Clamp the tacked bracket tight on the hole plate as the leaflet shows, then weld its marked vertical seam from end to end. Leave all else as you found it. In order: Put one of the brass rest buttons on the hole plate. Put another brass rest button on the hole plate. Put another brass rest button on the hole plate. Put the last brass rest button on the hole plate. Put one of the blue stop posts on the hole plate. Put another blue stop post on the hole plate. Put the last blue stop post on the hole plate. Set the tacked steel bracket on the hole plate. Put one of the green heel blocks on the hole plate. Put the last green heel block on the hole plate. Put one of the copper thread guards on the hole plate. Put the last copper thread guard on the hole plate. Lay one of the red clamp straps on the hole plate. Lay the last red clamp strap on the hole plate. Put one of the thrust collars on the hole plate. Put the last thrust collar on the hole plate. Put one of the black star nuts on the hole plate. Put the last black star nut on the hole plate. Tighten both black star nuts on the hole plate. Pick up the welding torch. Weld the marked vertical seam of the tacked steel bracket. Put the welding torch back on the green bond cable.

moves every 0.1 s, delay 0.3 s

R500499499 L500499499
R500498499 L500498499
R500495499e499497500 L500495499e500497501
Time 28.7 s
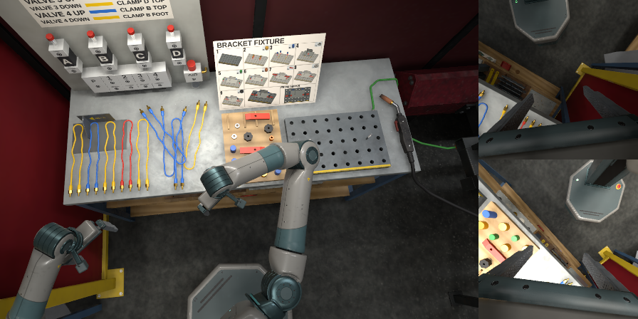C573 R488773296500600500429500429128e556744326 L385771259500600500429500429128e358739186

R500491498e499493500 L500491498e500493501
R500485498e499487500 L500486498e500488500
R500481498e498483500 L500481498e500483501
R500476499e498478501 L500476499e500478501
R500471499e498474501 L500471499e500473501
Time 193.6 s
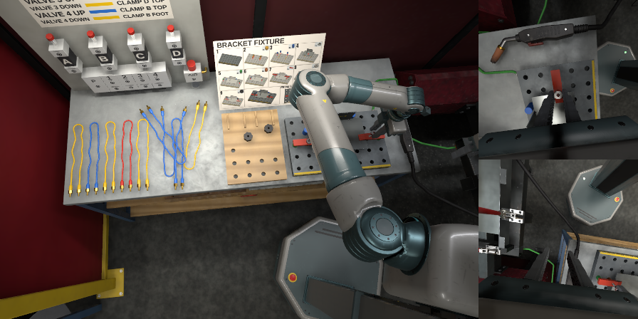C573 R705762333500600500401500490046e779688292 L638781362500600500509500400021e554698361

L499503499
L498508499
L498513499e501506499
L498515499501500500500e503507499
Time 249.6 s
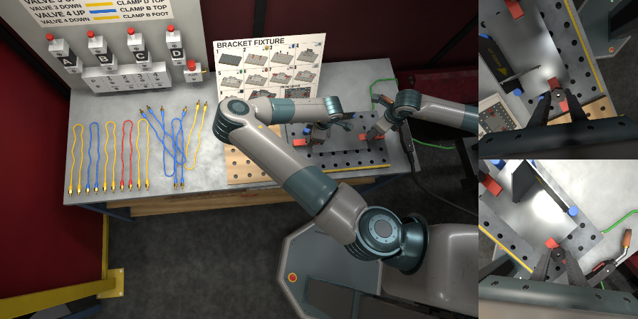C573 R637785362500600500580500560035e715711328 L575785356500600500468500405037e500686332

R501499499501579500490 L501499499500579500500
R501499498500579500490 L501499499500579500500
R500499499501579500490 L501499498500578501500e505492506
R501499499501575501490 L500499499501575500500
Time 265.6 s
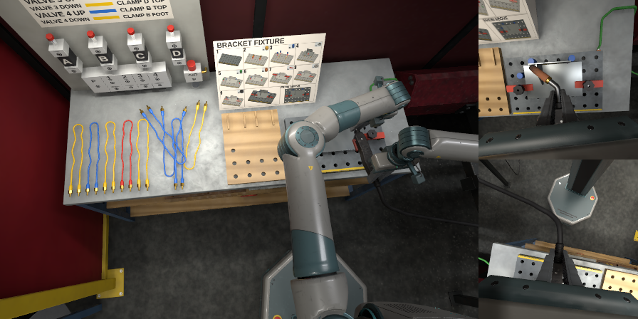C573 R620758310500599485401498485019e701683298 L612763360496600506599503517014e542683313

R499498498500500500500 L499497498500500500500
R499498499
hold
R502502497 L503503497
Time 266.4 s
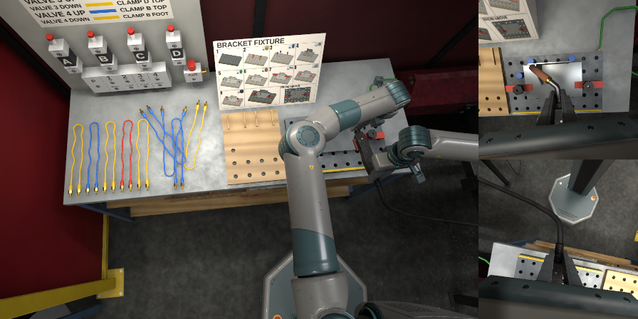C573 R621758310501599485401498484019e702683298 L612764360496600505598503517014e542683314

R505528497500501500500 L506528497
R502529498 L502529498
R500528499 L499529499
R499526499 L498526499
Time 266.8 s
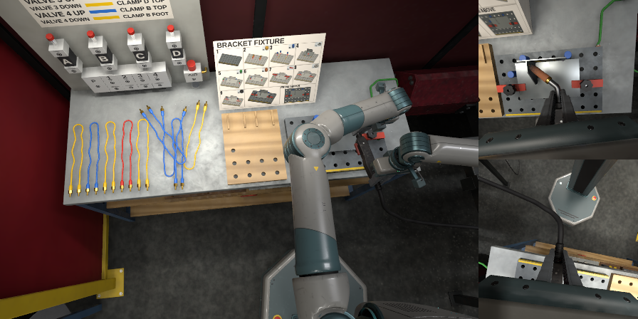C573 R625766308500599485401498485019e705688296 L616771359495600505599504516014e546687313

R499523499 L498523499
R499518500 L498518499
R499513499 L499513499
R500507499 L499507499
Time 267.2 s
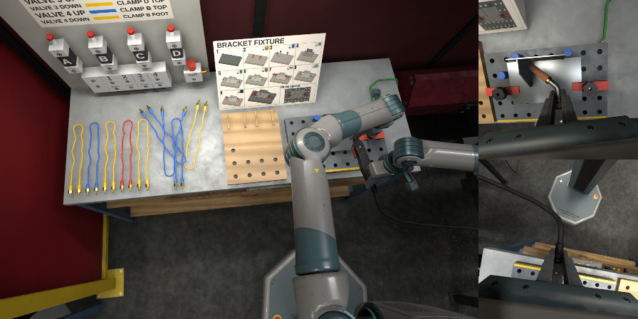C573 R625775308500599485401498485019e705694295 L616781359495600505599504516014e548693313

hold
hold
hold
hold
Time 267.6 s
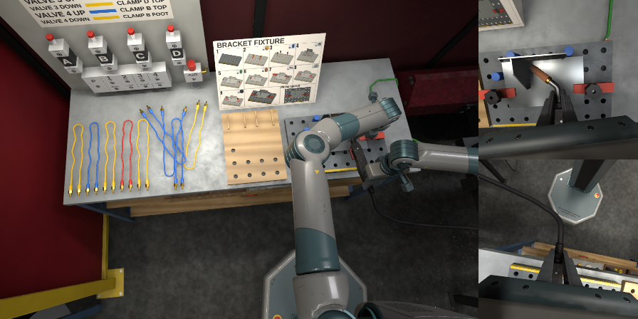C573 R625780308500599485401498485019e705697295 L616786359496600505599504516014e549696312

hold
hold
R498500500 L497500500
R496502501 L495502501
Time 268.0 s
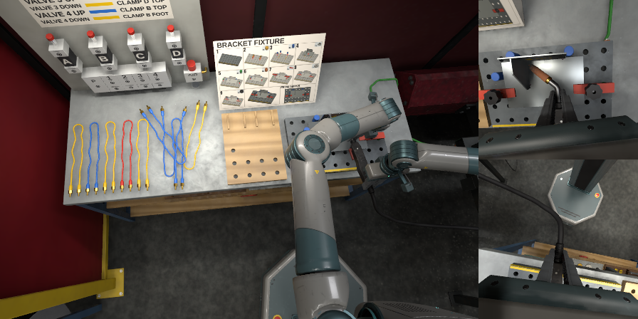C573 R625780308500599485401498485019e705697295 L616786359495600505599504516014e549696312

R495504502 L494504502
R495505502 L494505502
R496505501 L496505501
R497504500 L497504500
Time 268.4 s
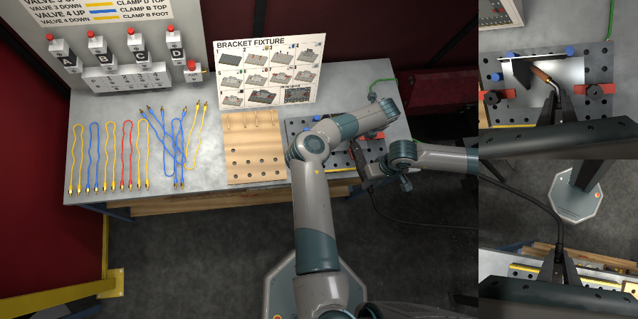C573 R624781309500599485401498485019e704697295 L616787359495600505599504516014e549696312

L498502499
L499501498500501500526
R499499498 L499501498
hold
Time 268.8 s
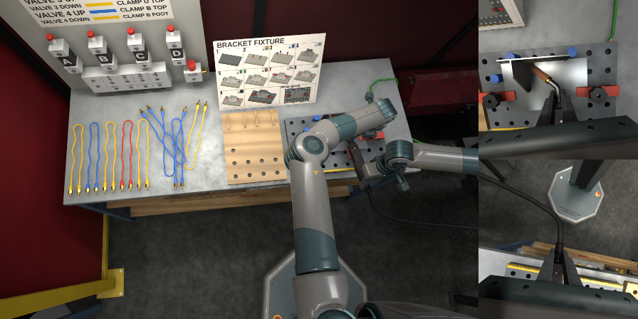C573 R623783310500599486401498485019e703699295 L615788360495600505599504516014e548698312

hold
L500498498499500500524
L501491494495500499500
L502483490490501498500
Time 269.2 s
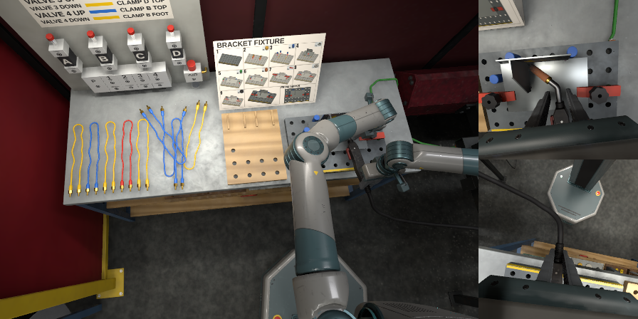C573 R623783310500599486401498485019e703699295 L615789360495600505599504516040e548698312

L502476487485501497500
L502474485483501496500
L502476486484500496500
L502480488488500497500
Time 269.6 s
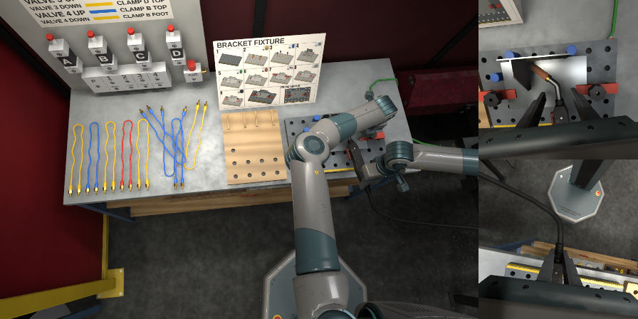C573 R623783310500599486401498485019e703699295 L615785358497600497599504515064e549697312

L501486492492500498500
hold
hold
hold
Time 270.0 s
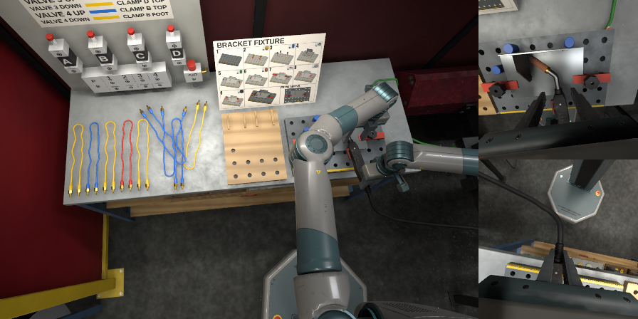C573 R623783310500599486401498485019e703699295 L616779355500598482599502514064e551696312

hold
L500501486496500500500
L501504475493499500500
L502511467492499500500
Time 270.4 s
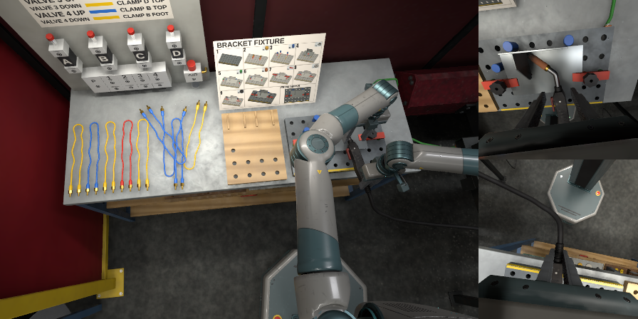C573 R623783310500599486401498485019e703699295 L616778354501598481599502514064e552696312

L502515469493499500500
L501518475495500500500
L500517483
L499512490
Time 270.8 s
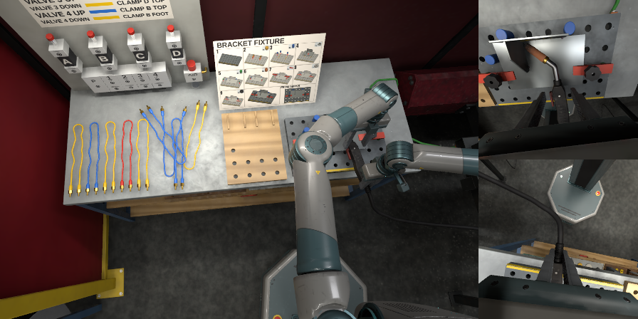C573 R623783309500599486401498485019e703699295 L617780348501597475599503515064e551697312

hold
L499501497
hold
L499499498500500500460
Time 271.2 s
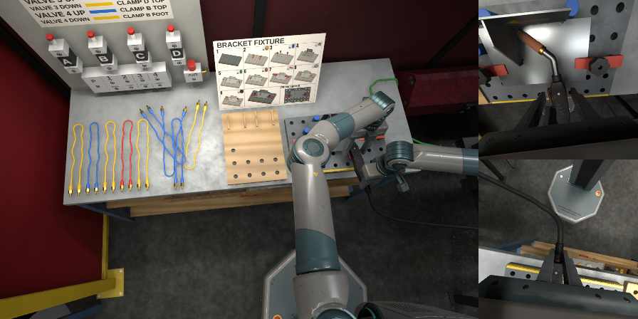C573 R623783309500599486401498485019e703699295 L617786343501596471599504515064e550702311

L499499499500500500460
L499499499500500500460
L499499499500500500490
R500497499 L499498499500500500490
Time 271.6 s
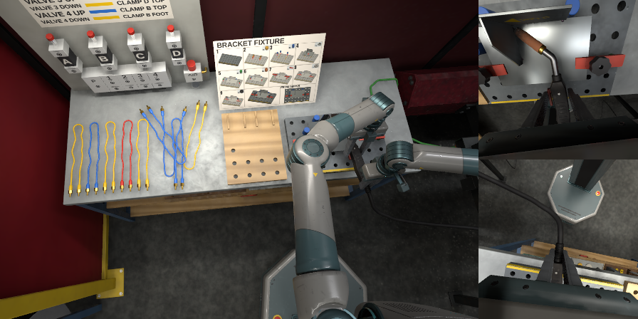C573 R623783309500599486401498485019e703699295 L617786342501596471599504515043e550702311

R500495499 L500496499500500500490
R500494499 L500495499
R500494499 L500495499
L499495499
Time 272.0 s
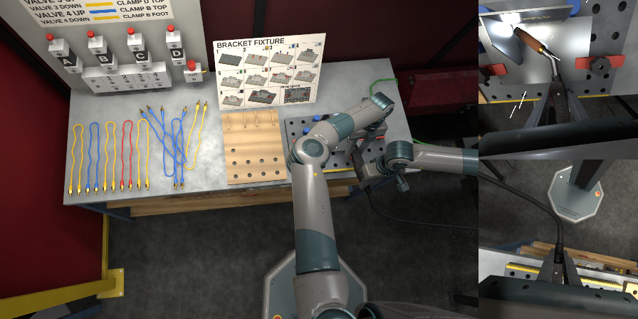C573 R623783309500599486401497485019e703699295 L617786342501596471599504516042e550702311

R499495498 L499495499
hold
R499496499 L499496499
R499496499 L499496499
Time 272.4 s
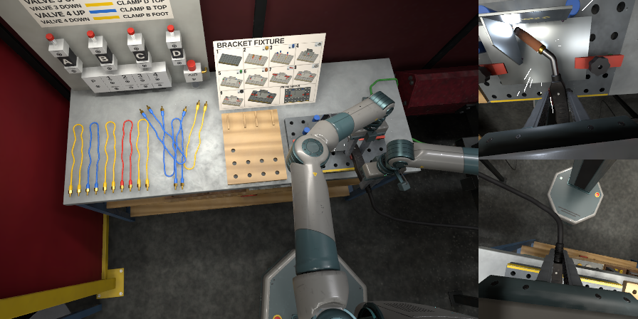C573 R623782309500599485401498485019e703699295 L617785342501596471599503516042e550701311

R499496499
R499495499 L499496499
L499496499
L499496499
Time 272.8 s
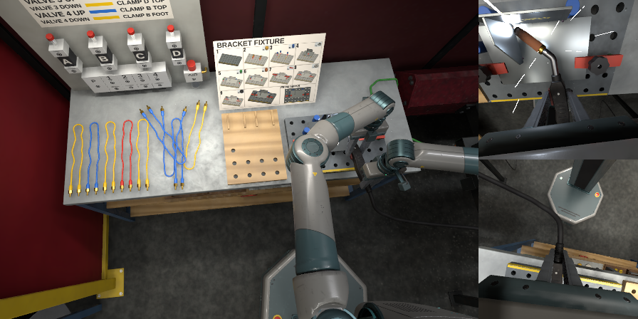C573 R623782309500599485401498485019e703698295 L617785342501596471599503516042e550701311

R499496498 L499496499
R499496498 L499496499
R499496498 L499496499
R499496499 L499496499
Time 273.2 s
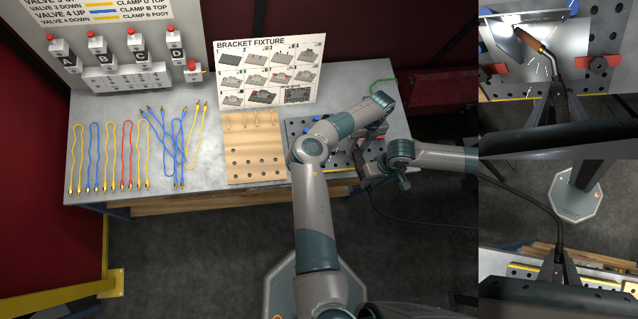C573 R623781309500599485401498485019e703698295 L617784342501596471599503516042e550701311

R500496499 L499496499
R500496498 L500496499
R500496498 L500496499
R499496498 L499496499
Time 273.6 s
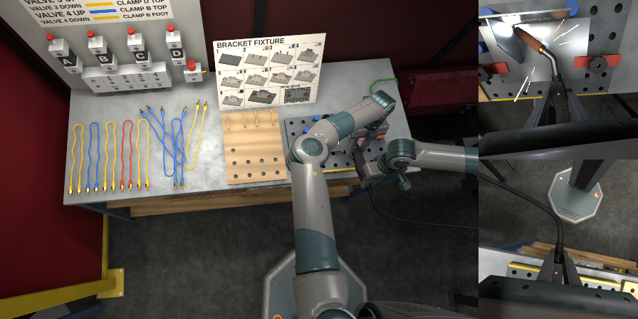C573 R623780309500599485401498485019e703698295 L617783342501596471599503516042e549700311

R499496498 L499496499
R499496499 L499496499
R499496498 L499496499
R499496499 L499496499
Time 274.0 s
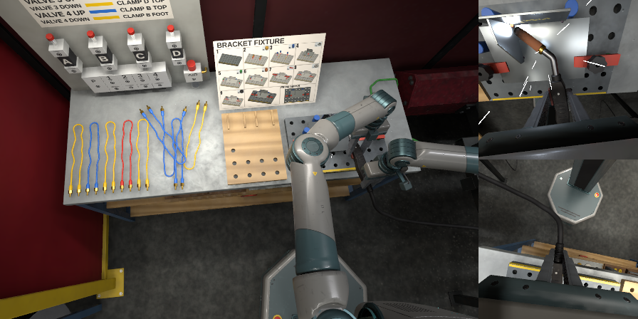C573 R623780309500599485401498485019e703697295 L617783342501596471599503516042e550700311

R499496498 L499496499
R499496498 L499496499
R499496498 L499496499
R499496499 L499496499
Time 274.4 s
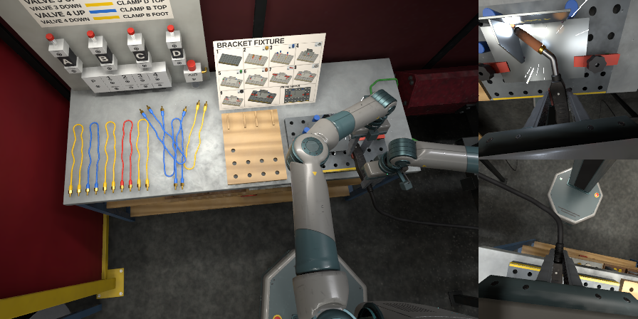C573 R623779309500599485401498485019e703697295 L617782342501596471599503516042e549700311

R499495499 L499496499
L499496499
hold
L499497499
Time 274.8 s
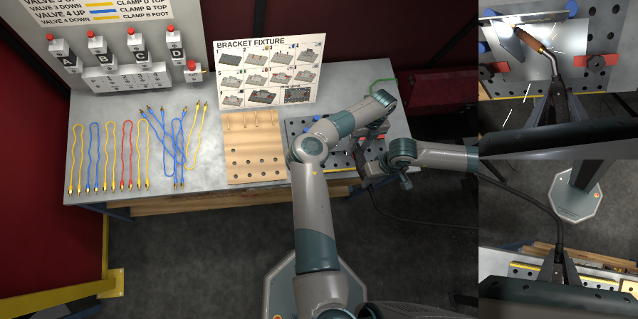C573 R623779309500599485401498485019e703697295 L617782342501596471599503516042e549699312

hold
hold
R499497498 L499497499
R499496498 L499496499
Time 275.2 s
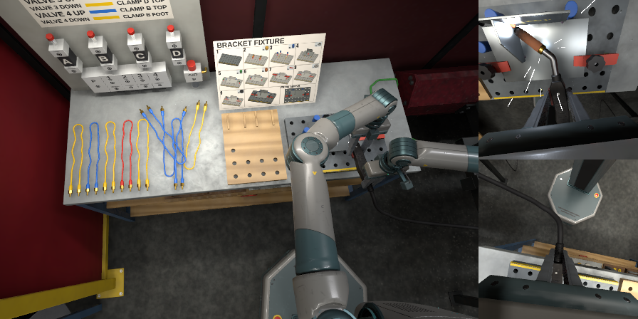C573 R623778309500599485401498485019e703696295 L617781342501596471599503516042e549699312

R499495498
L499495499
R499496499
R499496499 L499496499
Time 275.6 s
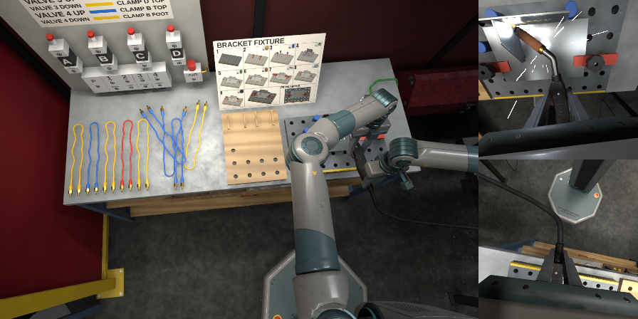C573 R623778309500599485401498485019e703696295 L617781342501596471599503516042e549699312

R499496499 L499496499
R499496499 L499496499
R499496498 L499496499
R499496498 L499496499
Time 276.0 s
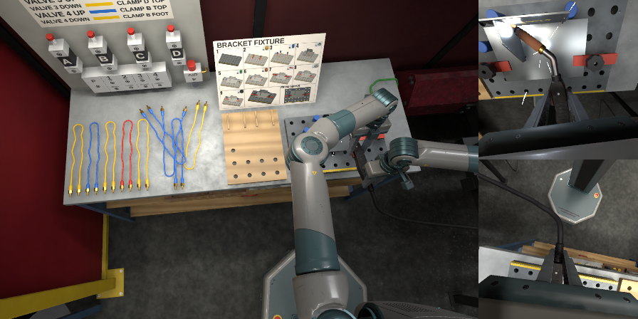C573 R623777309500599485401498485019e703696295 L617780342501596471599503516042e549699312

R499496498 L499496499
R499495499 L499496499
L499496499
R499496499 L499496499
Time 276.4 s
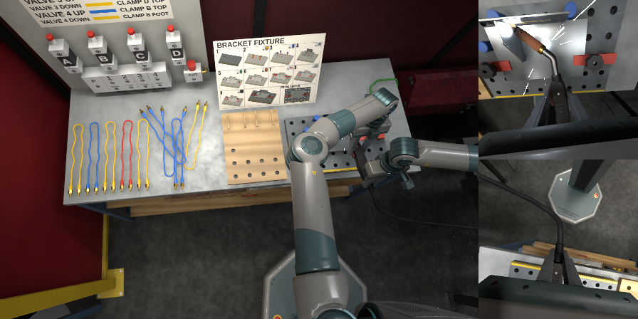C573 R623777309500599485401498485019e703695295 L617780342501596471599503516042e549698312

R499496499 L499496499
R499496498 L499496499
R499496498 L499496499
R499496498 L499496499
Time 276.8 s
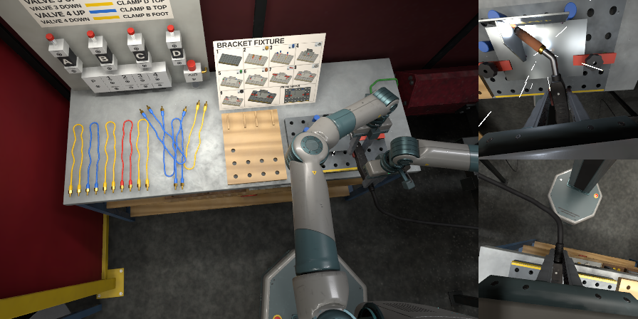C573 R623776309500599485401498485019e703695296 L617779342501596471599503516042e549698312

R499496499 L499496499
R499496499 L499496499
R499496499 L499496499
R499496498 L499496499
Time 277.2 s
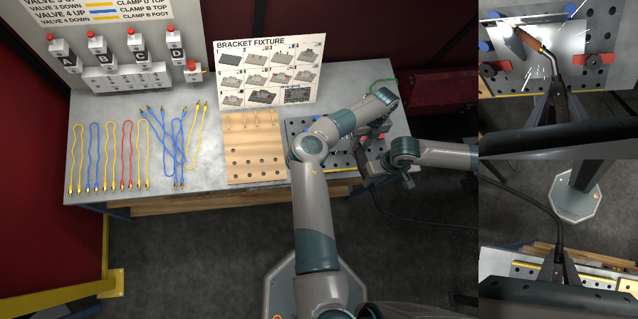C573 R623775309500599485401498485019e704695296 L617778342501596471599503516042e549698312

R499496498 L499496499
R499496498 L499496499
R498496499 L499496499
R498496499 L499496499
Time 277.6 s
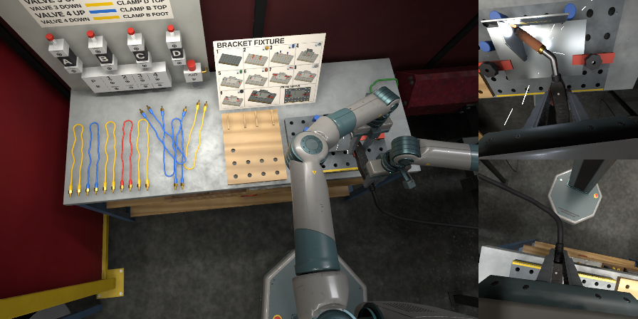C573 R623775309500599485401498485019e704694296 L617778342501596471599503516042e549697312

R498496498 L499496499
R499496498 L499496499
R499496498 L499496499
R499496498 L499496499
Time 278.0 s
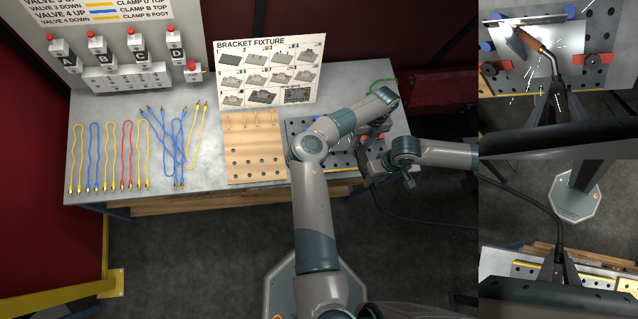C573 R623774310500599485401498485019e704694296 L617777342501596471599503516042e548697312

R499496498 L499496499
R499496498 L499496499
R499496498 L499496499
R499496499 L499496499
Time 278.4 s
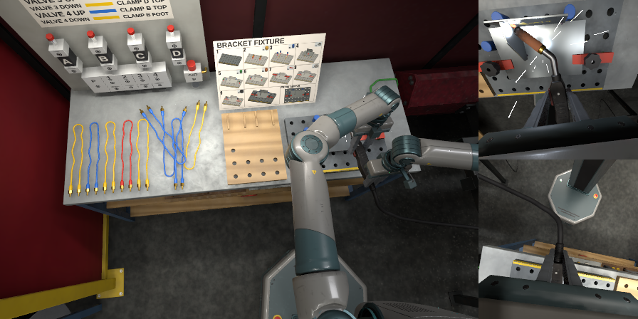C573 R623774309500599485401498485019e704694296 L617777342501596471599503516042e548697312

R499496499 L499496499
R498495499 L499496499
L499496499
R498495498 L499496499
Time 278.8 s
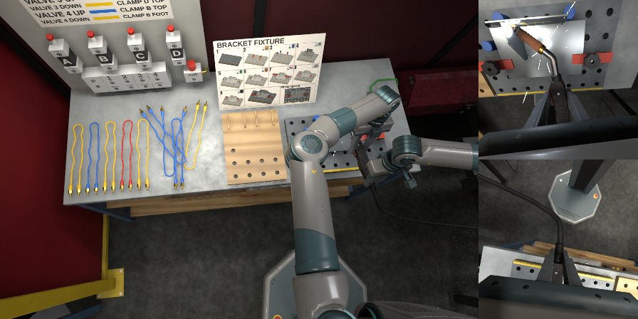C573 R623773309500599485401498485019e704693296 L617776342501596471599503516042e548696312

L499495499
R499495498
L499496499
hold
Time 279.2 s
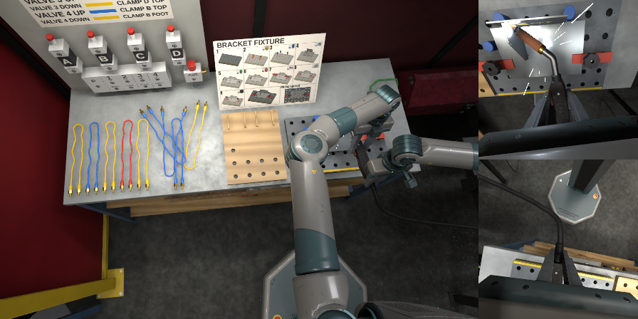C573 R623772309500599485401498485019e704693296 L617776342501596471599503516042e548696312

L499497499
hold
hold
R499497499 L499497499
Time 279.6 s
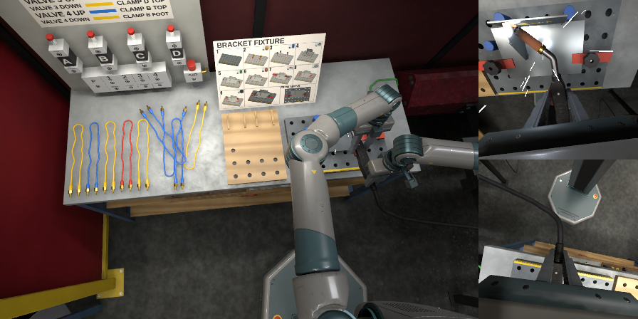C573 R623772309500599485401498485019e704693296 L617775342501596471599503516042e548696312

R498496499 L499496499
R499495499 L499495499
hold
R499495498 L499496499
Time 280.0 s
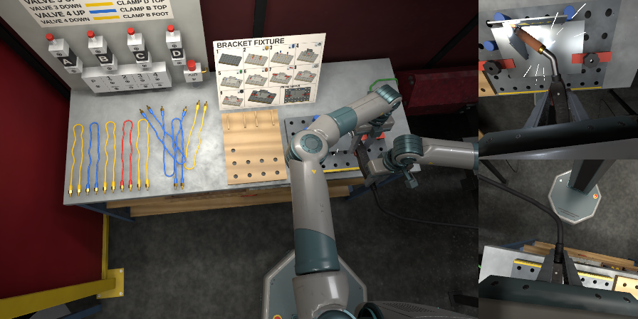C573 R623772309500599485401498485019e704693296 L617775342501596471599504516042e548696312

L499496499
R498496499 L499496499
R498496499 L499496499
R498496499 L499496499
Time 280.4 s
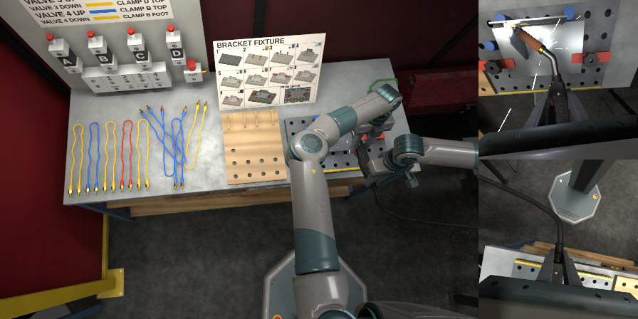C573 R623771309500599485401498485019e704692296 L617774342501596471599504516042e548695312

R499495499 L499496499
L499496499
R499495499 L499496499
L499496499
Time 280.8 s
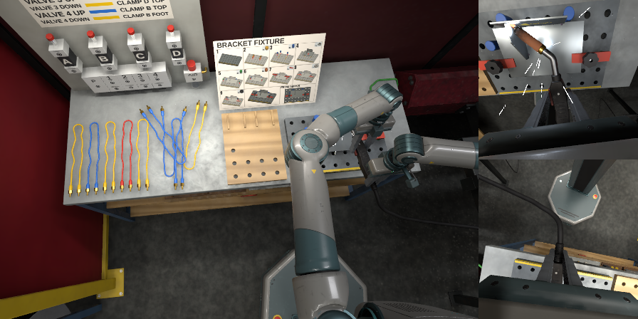C573 R623770309500599485401498485019e704692296 L617774342501596471599503516042e548695312

R498496499 L499496499
R498496498 L499496499
R498496498 L499496499
R498495498 L499496499
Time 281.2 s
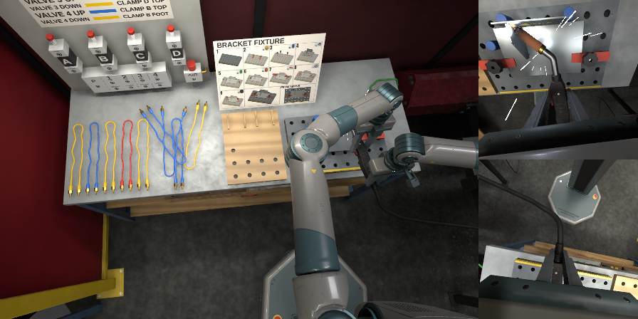C573 R623770309500599485401498485019e704691296 L617773342501596471599503516042e548695312

L499496499
R499496499 L499496499
R499496499 L499496499
R499496499 L499496499
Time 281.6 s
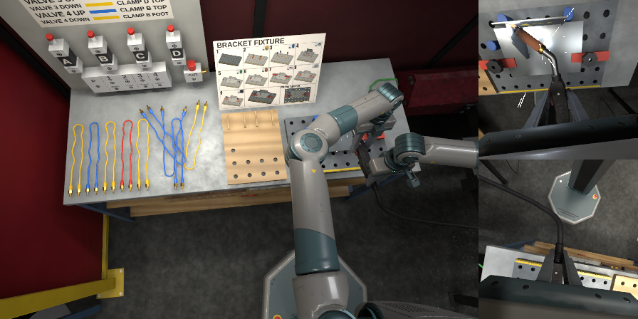C573 R623769309500599485401498485019e704691296 L617772342501596471599503515042e548694312

R498496499 L499496499
R498496498 L499496499
R498496498 L499496499
R498496498 L499496499
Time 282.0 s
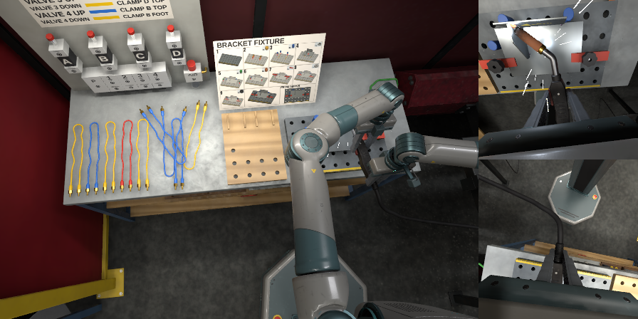C573 R623769309500599485401498485019e704691296 L617772342501596471599503516042e548694313

R498496498 L499496499
R498496498 L499496499
R498496498 L499496499
L499496499
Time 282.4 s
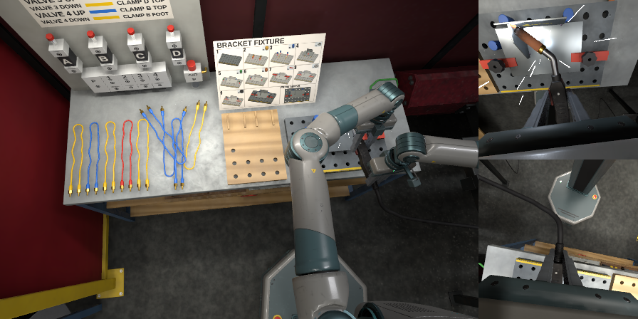C573 R623768309500599485401498485019e704690296 L617771342501596471599503516042e547694313

hold
R499497499
L499498499500501500514
hold
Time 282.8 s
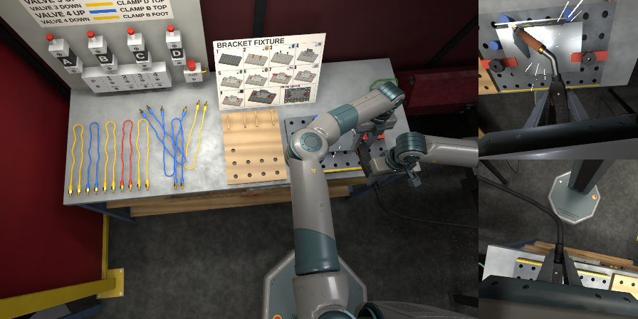C573 R623768309500599485401498485019e704690296 L617771342501596471599503516042e547693313

R498498498
L499499498500500500489
hold
R500496499 L500499497
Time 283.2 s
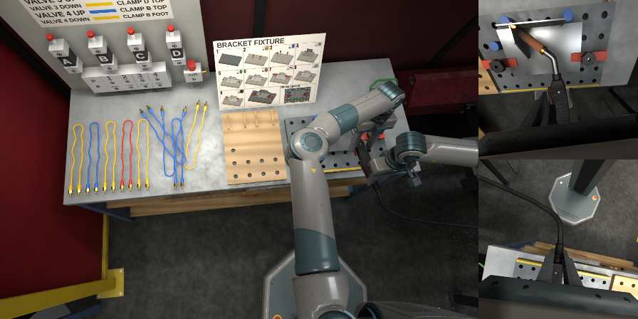C573 R624768309501599484401498484019e704690296 L617770343501596471599503515056e548693313

R502496497 L503499495
R504496496 L506499493500500500497
R506497495 L507499493
R505497496 L506499494
